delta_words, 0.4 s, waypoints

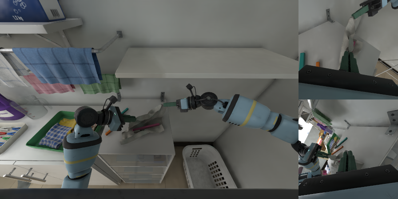R 95 405 393, -87 40 28, 47 56 68, 2. L -82 417 303, 73 58 36, 46 -4 -89, 3. Base. Head 0 43. Camera 1398, 0 68 73, 100 0 0

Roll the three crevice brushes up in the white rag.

R right 11 down 2 away 10 tipnear 7 cw 5 tipleft 2 open 3 L left 8 up 1 away 30 tipnear 1 ccw 1 tipright 3 close 3 B500500500 E499500
